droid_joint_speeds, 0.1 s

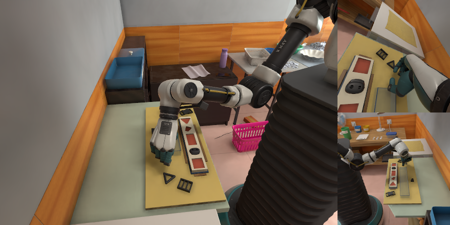R joints 27 1 84 28 -86 -47, 545 -151 891, 0 0 -100, 64 77 0, 9, tips 17 29 108, 18 61 108, 6 44 74, -10 40 66, -21 39 60. Torso joints 426. Base. Camera 714 219 1371, -34 -74 -58, -90 43 -2

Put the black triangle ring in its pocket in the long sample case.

[0.15, -0.24, -0.25, -0.30, 0.19, 0.15, 0.70, 0.000, 0.000, 0.000, 0.002, 0.026, -0.008, 0.000, 0.000, 0.000, 0.000, 0.000, 0.000, 0.000, 0.000, 0.000, 0.000, 0.000, 0.000, 0.00]
